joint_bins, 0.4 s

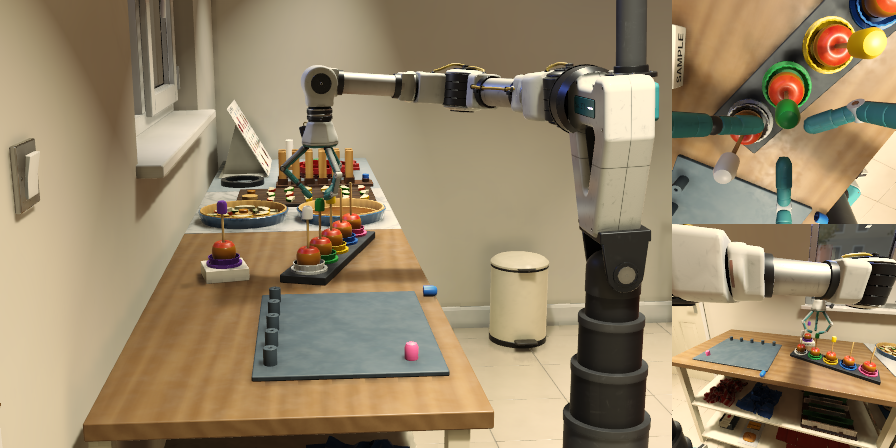R joints 88 71 -80 78 -93 95 9, 540 -484 954, 0 0 -100, -100 4 0, 39, tips 0 -26 167, 22 13 167, -22 13 167. Torso joints 339. Base. Camera 572 1597 1379, -3 -98 -22, -100 3 -1

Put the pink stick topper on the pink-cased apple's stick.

127 119 133 171 132 133 180 58 128 128 128 128 128 128 128 128 128 128 128 128 128
